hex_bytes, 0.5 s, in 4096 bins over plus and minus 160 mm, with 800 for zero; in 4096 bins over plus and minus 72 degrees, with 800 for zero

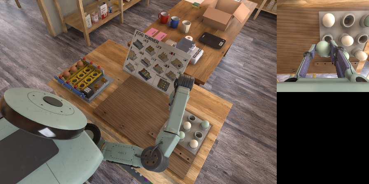R 242 869 533, 0 100 0, 79 0 -62, 40. Base. Camera 985, 3 80 60, 100 -4 0

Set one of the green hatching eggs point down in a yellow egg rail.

79027C6F07FE8027F2AF5800800800
